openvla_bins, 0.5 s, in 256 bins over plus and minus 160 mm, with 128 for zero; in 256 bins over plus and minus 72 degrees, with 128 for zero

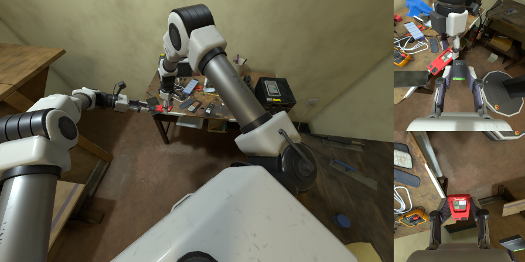R -170 -143 788, -14 56 82, -37 74 -57, 49. L -270 -123 680, 77 8 63, 38 74 -56, 33. Camera 739, 0 -54 -84

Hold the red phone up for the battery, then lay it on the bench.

107 139 89 136 77 87 105 128 128 128 128 128 128 1
